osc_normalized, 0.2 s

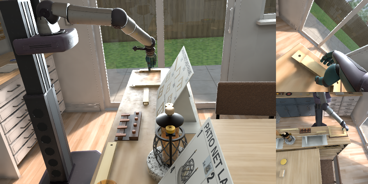R 567 354 31, 1 -1 -100, 6 100 -1, 52, tips 15 13 124, 21 81 126, 4 80 125, -13 80 121, -28 83 109. Base. Camera 518 -1178 552, -3 91 -42, 100 0 -7

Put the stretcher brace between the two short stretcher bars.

[0.001, -0.018, 0.122, -0.002, 0.001, -0.027, 0.05, 0.002, 0.054, 0.000, 0.000, -0.030, 0.000, 0.000, -0.017, 0.000, 0.000, -0.014, 0.000, -0.002, -0.016, 0.000, 0.000, 0.000, 0.000]
